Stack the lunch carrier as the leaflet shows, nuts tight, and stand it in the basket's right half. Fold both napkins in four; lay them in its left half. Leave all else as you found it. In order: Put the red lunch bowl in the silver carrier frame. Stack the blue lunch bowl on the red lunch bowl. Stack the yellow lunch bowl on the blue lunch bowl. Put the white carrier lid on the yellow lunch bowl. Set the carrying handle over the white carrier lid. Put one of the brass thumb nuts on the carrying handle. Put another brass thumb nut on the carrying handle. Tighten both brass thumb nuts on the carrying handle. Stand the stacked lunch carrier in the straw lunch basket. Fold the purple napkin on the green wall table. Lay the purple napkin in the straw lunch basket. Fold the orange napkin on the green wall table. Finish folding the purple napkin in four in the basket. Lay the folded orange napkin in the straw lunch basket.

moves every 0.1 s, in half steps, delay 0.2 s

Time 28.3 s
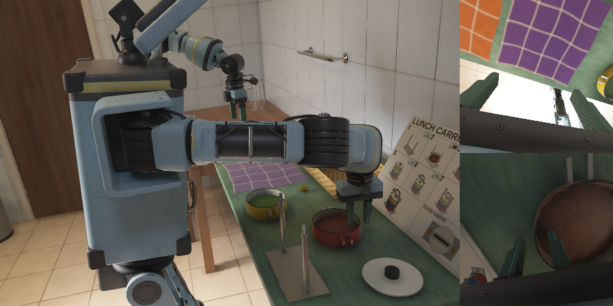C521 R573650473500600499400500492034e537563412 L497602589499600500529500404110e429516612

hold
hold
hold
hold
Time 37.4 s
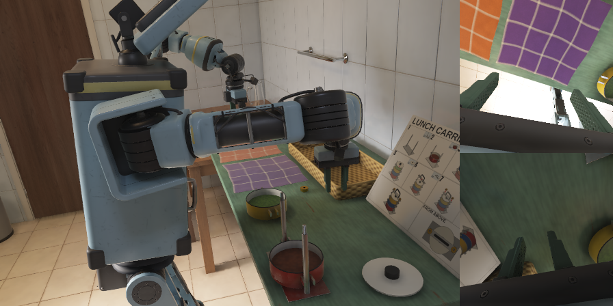C521 R563631491499600501400499494034e537554424 L497602589499600500529500404110e429516612

R522522542500502498500
R513512522500502498500
R507504509
hold
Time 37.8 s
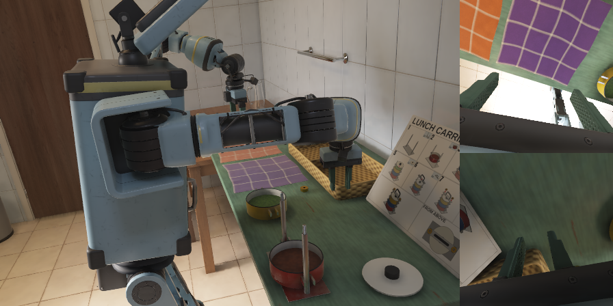C521 R569637503500600501400500497034e536560436 L497602589499600500529500404110e429516612

hold
hold
B500501500
B501503501
L500500500 B502506502
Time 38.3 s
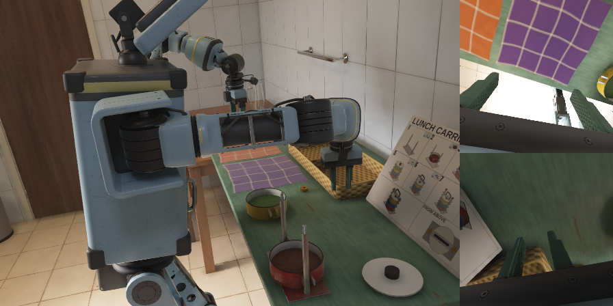C521 R569638504500600501400500497034e536560437 L497602589499600500529500404110e429517612

B503509503
B504512503
B505514504
B506517504
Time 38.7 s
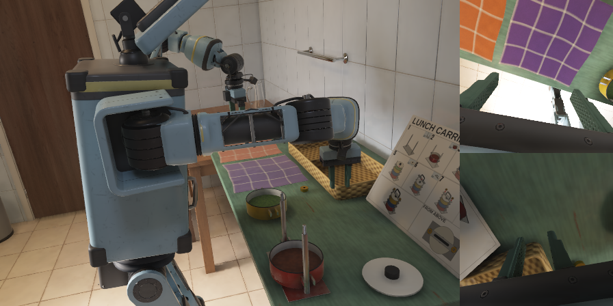C521 R569637508500600501400500496034e536560441 L496602593499600500529500404110e428516616

B507519505
B508521506
B508524507
B509526507
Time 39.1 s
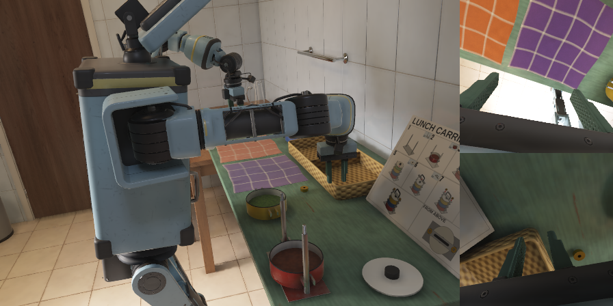C521 R569637519500600501400500495034e537560452 L495602602499600500531500405110e427516625

B510528508
B510529509
B510531509
B511533509
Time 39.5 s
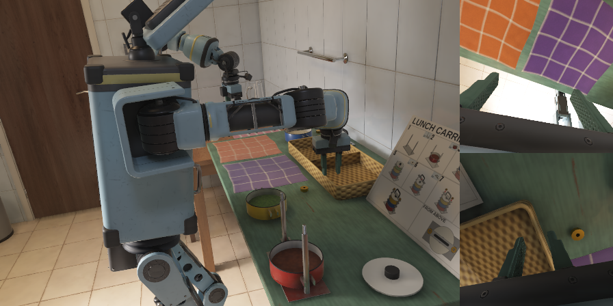C521 R569637535500600501400500492034e538560467 L492602617499600500533500406110e424516637

B512535509
B513536510
B513537511
B513538511
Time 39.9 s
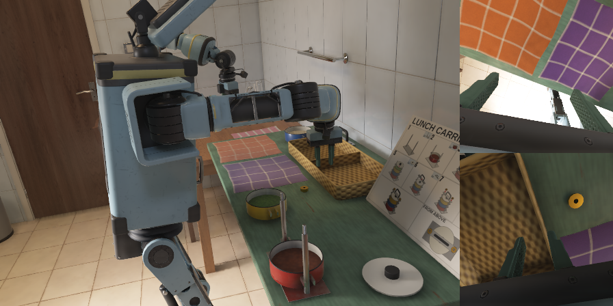C521 R567637555500600501401500489034e539560486 L489602634499600500536500407110e420516653

B513538511
B513538511
B513539511
B514540511
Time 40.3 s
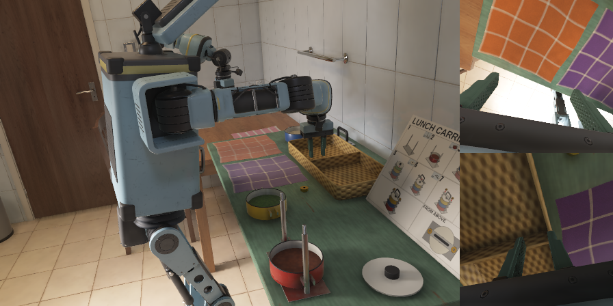C521 R565637578500600501401500486034e539560507 L484602654499600500539500408110e414516670

B514540511
B513539511
B513539511
B513538510
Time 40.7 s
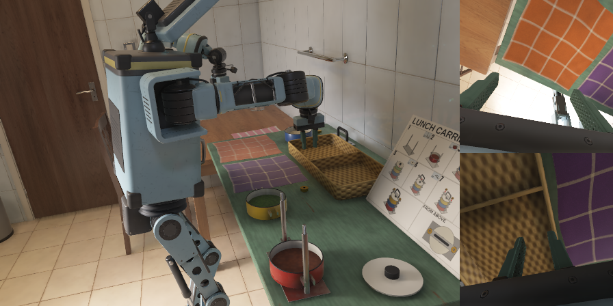C521 R563638601500600501402500483034e539560530 L479602674499600500542500409110e408516688

B513537510
B513536510
B512536510
B511534510
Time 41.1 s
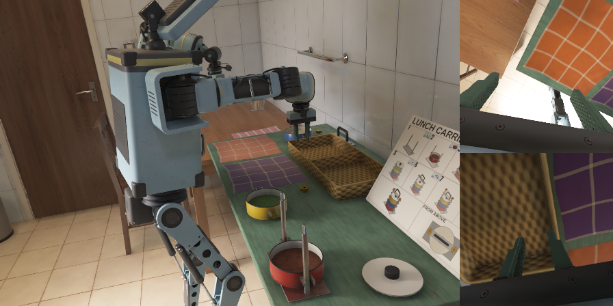C521 R559638622500600501402500479034e538560550 L473602693499600500545500411110e402516704

B511533510
B511531509
B510529508
B510527507
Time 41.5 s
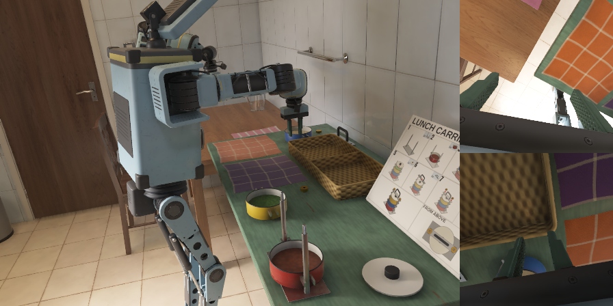C521 R555637641500600501403500477034e536560569 L467602710499600500548500412110e396516719

B509525507
B508523507
B507521506
B506518505
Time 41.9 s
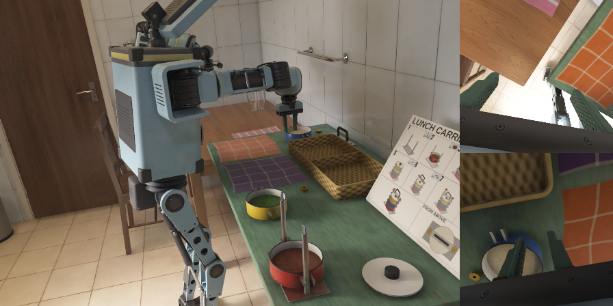C521 R552638656500600501403500474034e534560583 L462602722499600500550500413110e391516730

B505516504
B505513504
B504511503
B503508502
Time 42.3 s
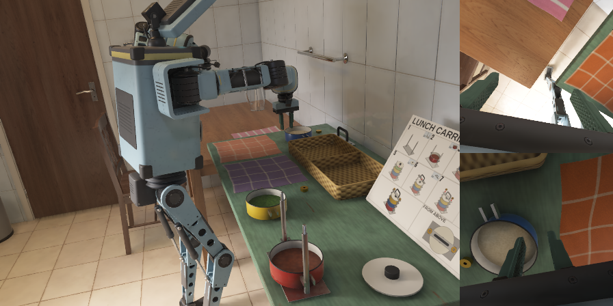C521 R550637665500600501404500473034e533560592 L459602730499600500551500414110e388516737

B502505501
R500500498 B501503501
hold
hold
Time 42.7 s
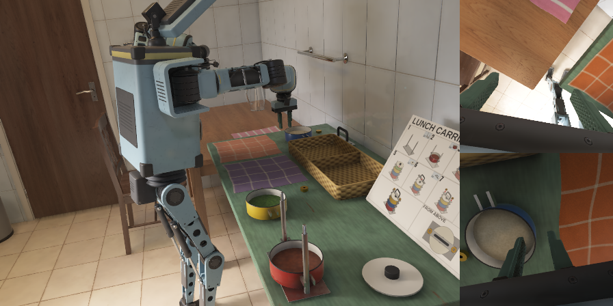C521 R549638668500600501404500473034e533560595 L458602733499600500551500414110e387516739

R500502502
R503516507
R504532513498498500500
R504538511
R503536507
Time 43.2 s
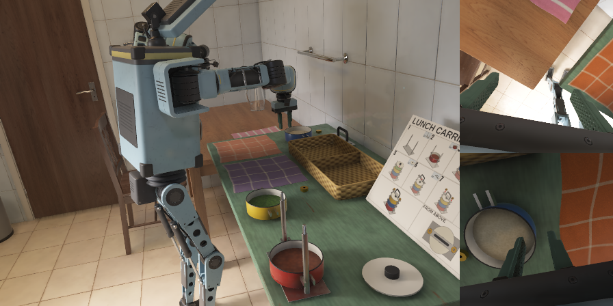C521 R550640669500600501404500472034e531563598 L458602733499600500551500414110e387516739

R502534502
R500530500
R500518500
hold
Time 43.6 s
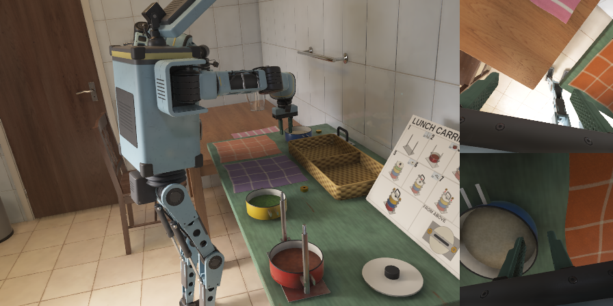C521 R550648670500600500404500472034e529568600 L458602733499600500551500414110e387516739

R500500500
R500500500500500500466
hold
hold
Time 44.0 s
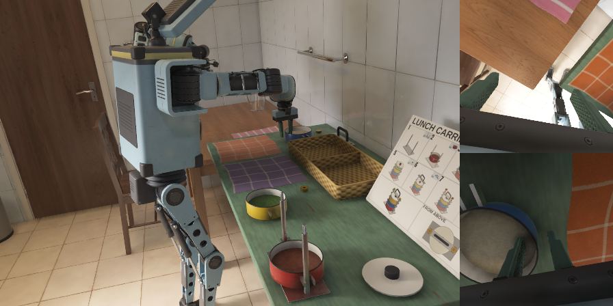C521 R550649670500600500404500472034e529568600 L458602733499600500551500414110e387516739

hold
hold
hold
hold
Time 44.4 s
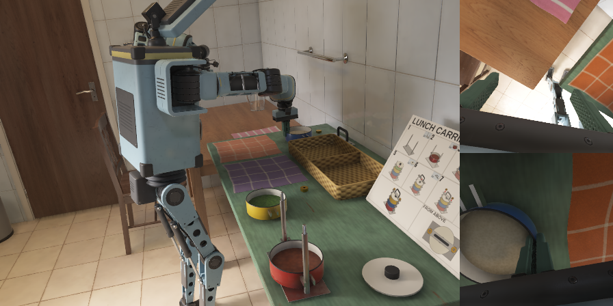C521 R550649670500600500404500472003e529568600 L458602733499600500551500414110e387516739

hold
R500480500
R500458500
R502442498500492500500e509460491
R505436495500484500500
R514438488500474498500
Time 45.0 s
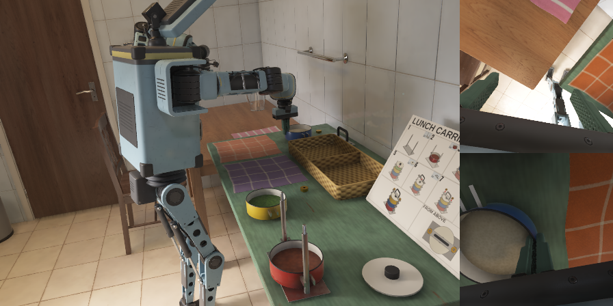C521 R550644670500600500404500471003e530564599 L458602733499600500551500414110e387516739

R523444479500466498500
R528448476500462500500
R528446476502462500500
R526446476502464498500
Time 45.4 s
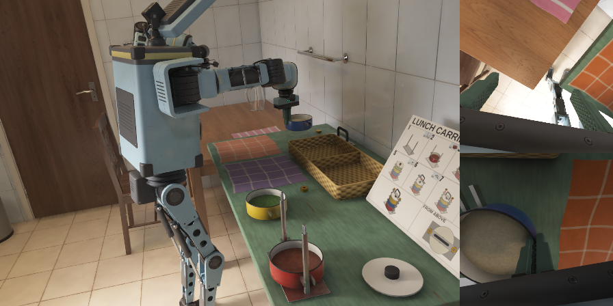C521 R554631667500600500413499451003e533557594 L458602733499600500551500414110e387516739

R528444476500464498500
R528446476500462498500e507468479
R528448474502462498500e508468477
R526448474502464498500e508474475
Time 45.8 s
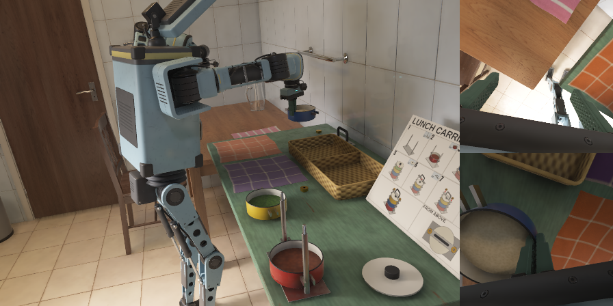C521 R560619662499600500430499428003e535551589 L458602733499600500551500414110e387516739

R526446476502464498500e505476481
R526450478500466498500e504480484
R523454479500470498500e502480486
R517470484502476500500e504488488
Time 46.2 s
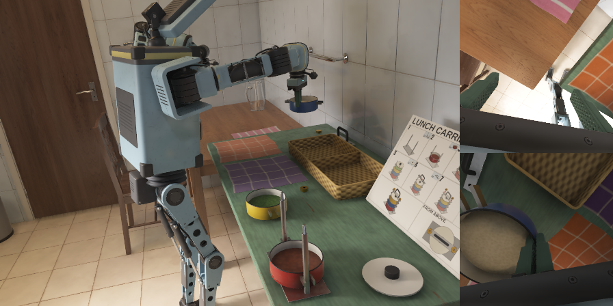C521 R566608656500600500453500412003e536546584 L458602733499600500551500414110e387516739

R511476492502486500500e501490494
R505490497500494500500e500496498
Re500496498
R498498502502500498500
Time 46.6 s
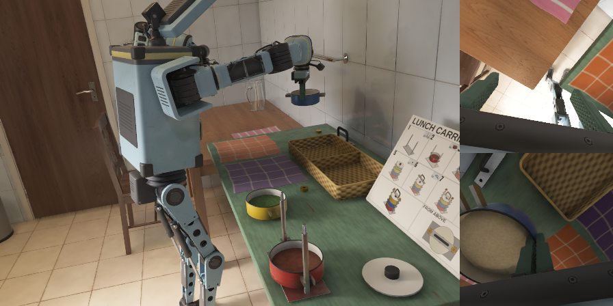C521 R569602653499600500467500406003e537544583 L458602733499600500551500414110e387516739

hold
hold
R502500500502500500500
R500500500 B500498495
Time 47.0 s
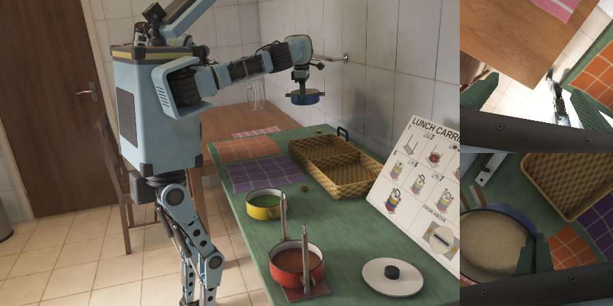C521 R569602653500600500467500405003e537544583 L458602733499600500551500414110e387517740

R500498500 B500495487
B499492477
B498489468
B498486460
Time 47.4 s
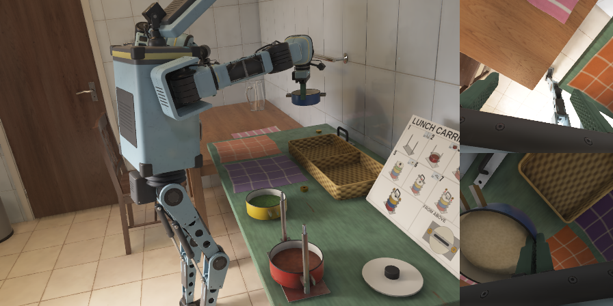C521 R571602649500600500465500406003e537544577 L462602731499600500549500413110e392517739

B498483452
B498480445
B497478438
B496476433
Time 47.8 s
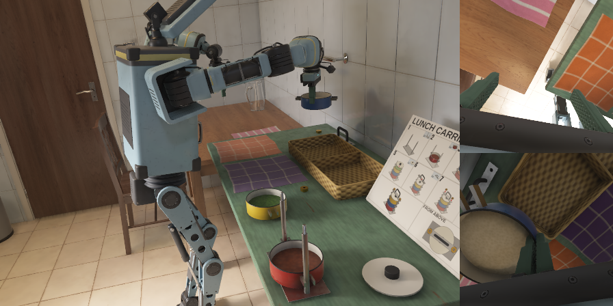C521 R577602623500600500453500412003e533544554 L480602719499600500537500407110e414517736

B496475428
B496474424
B496473422
B496472421
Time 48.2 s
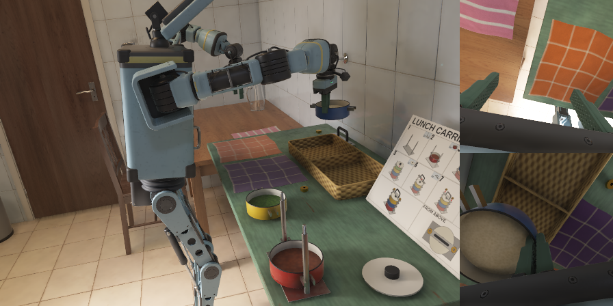C521 R580602580500600500435500424003e522544522 L505602695499600500517500401110e445517725

B495471420
B495472420
B496473422
B496474426
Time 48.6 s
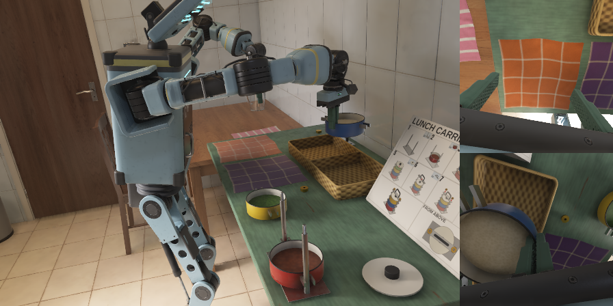C521 R572602531500600500419500442003e501544489 L527602661499600501492500400110e476517704

B496475430
B497477435
B497479440
B497481447
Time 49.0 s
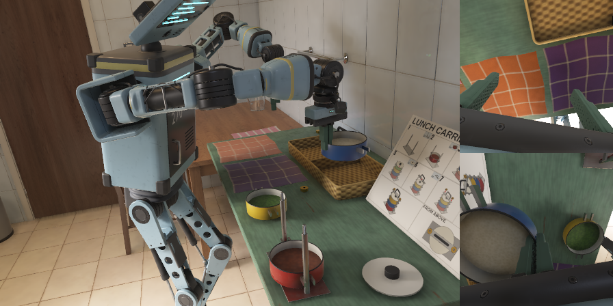C521 R554602490500600501408500461003e477544465 L539602626499600501470500405110e499517681

B498484454
B499487463
B499490471
B499493481
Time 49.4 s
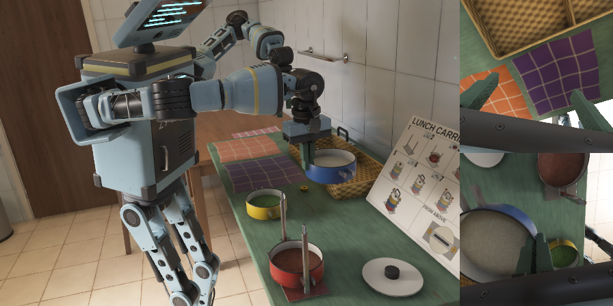C521 R536602464500600501403500476003e458544452 L543602601499600501456501410110e510516662

B500497490
hold
hold
hold
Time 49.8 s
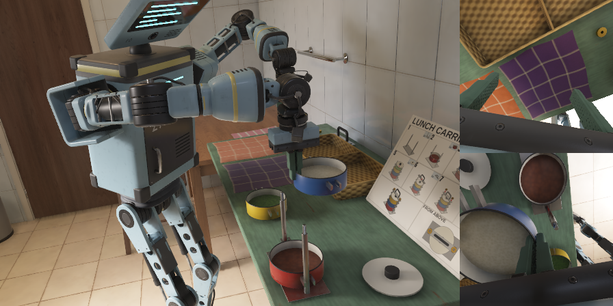C521 R529602456500600501402500481003e452544449 L543602592500600501451501413110e513517658

hold
hold
R495496483
R489494464
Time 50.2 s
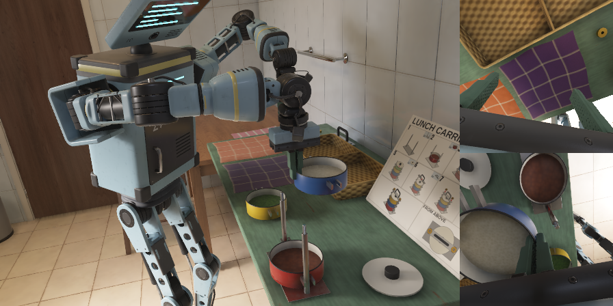C521 R530602457500600500402500481003e453544449 L543602593499600501451500413110e513517658

R485492441
R481490426
R478490420
R479492426
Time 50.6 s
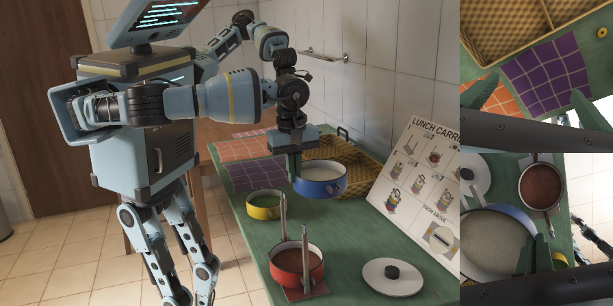C521 R527601447500600500402500481003e449545446 L543602593499600501451500413110e513517658

R485492443e489496490
R492494462e495494495
R497494481
hold
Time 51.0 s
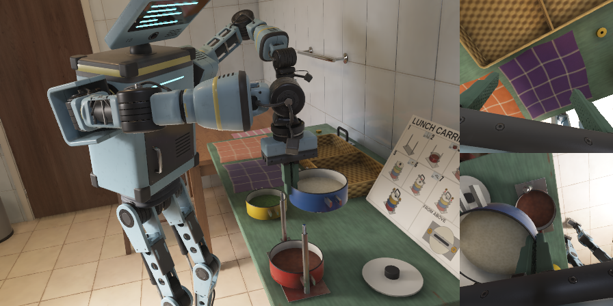C521 R523600432500600500402500481003e447545443 L543602593500600501451500413110e513517658

hold
hold
hold
R500498500500500498500
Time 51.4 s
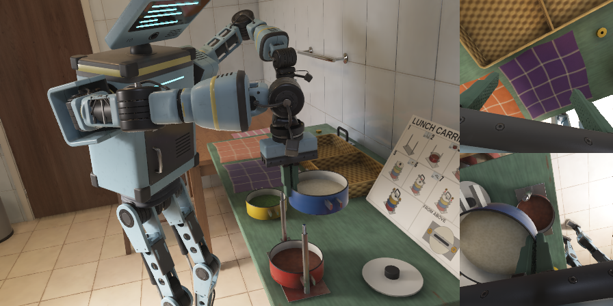C521 R523600431500600500402500481003e447544443 L543602593500600501451500413110e513517658

R490500502500504498500
R469502507500508498500
R450506512501512496500
R439508515503516496500
R448516512502512498500
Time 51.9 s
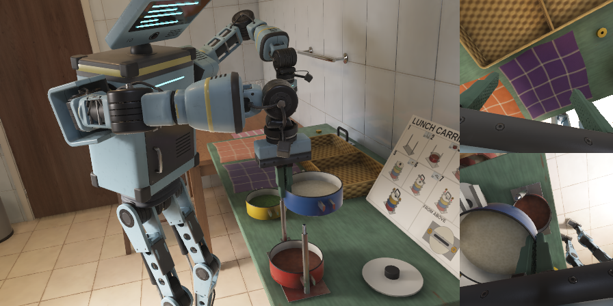C521 R517601432501600500401501486003e439544437 L543602593499600501451500413110e513517658

R472528508500506500500e474504484
R491542505500504500500e493510495
R500546502
R500546500
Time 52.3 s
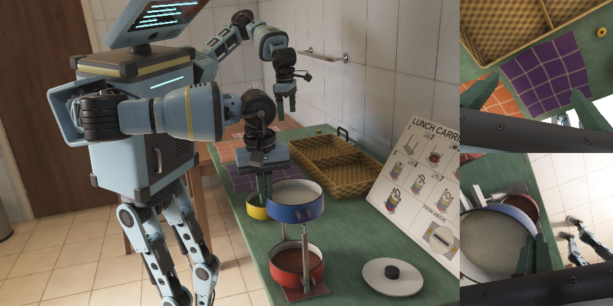C521 R509607434501600500400501493003e432545432 L543602593499600501451500413110e513517658

R500544498
R498550498
R500564498
R498574500
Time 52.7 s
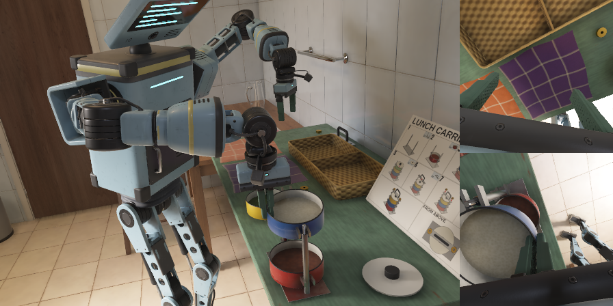C521 R510616434504600502400504493004e431551432 L543602593500600501451500413110e513516658

R498576498e515528506
R500564500e513522506
R502542500
R500532502
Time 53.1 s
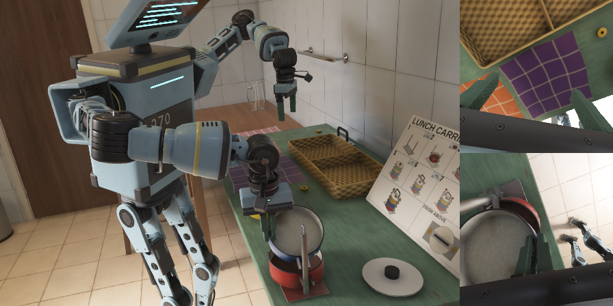C521 R510632434502600501400502493005e434557433 L543602593500600501451500413110e513516658

R499526504
R497522506
R497522504
hold
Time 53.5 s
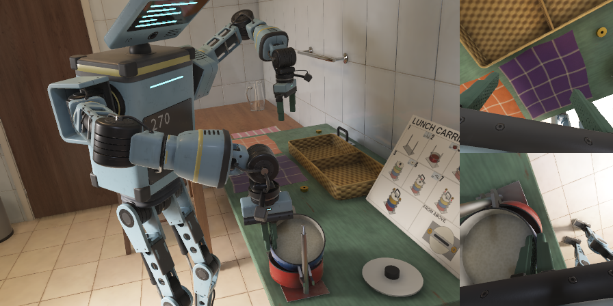C521 R510635434504600500400504494004e434559433 L543602593500600501451500413110e513516658

hold
hold
R497512504
R497504504
R497500504501498508500
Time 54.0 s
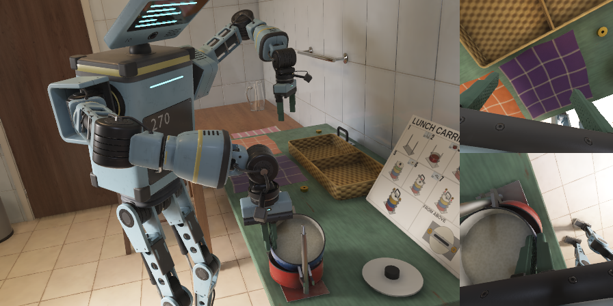C521 R510635434504600500400504494004e434559433 L543602593499600501451500413110e513517657

R495500505502498510500
hold
R497504504
R497510504
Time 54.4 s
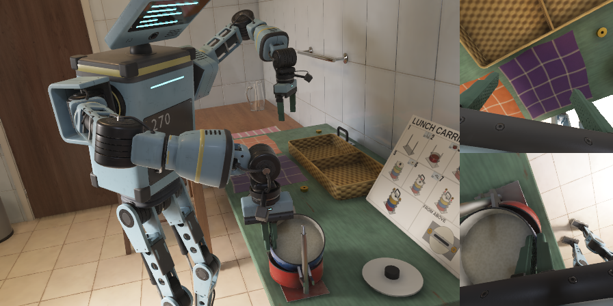C521 R510635434501600500400501493004e435559433 L543602593500600501451500413110e513517658

R497514504
hold
hold
hold
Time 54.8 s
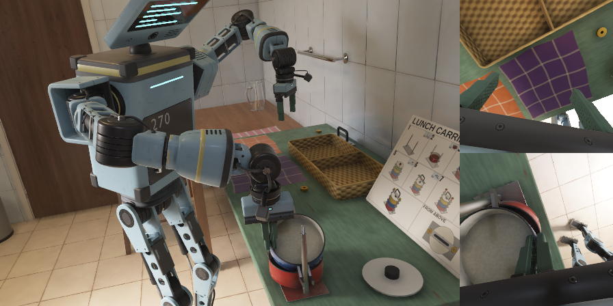C521 R510635434501600500400501493004e435559434 L543602593500600501451500413110e513516658

R497494504
R497476504
R499456504
R504444503e502468500
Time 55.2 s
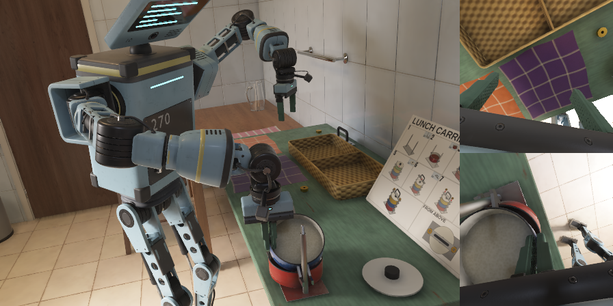C521 R509633434498600501400498493004e435559434 L543602593499600501451500413110e513517658

R500448502
R500452502498500500500
R502454500492500501500
R504454501486498500500
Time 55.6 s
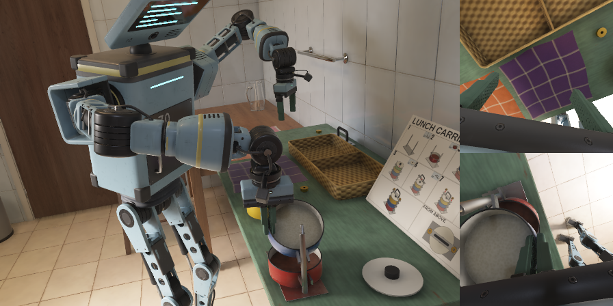C521 R509622434498600500400498493004e435552434 L543602593500600501451500413110e513517658

R502448500476498500500
R502440502468498499500
R501436504465498501500
R501436504465498501500e513450518
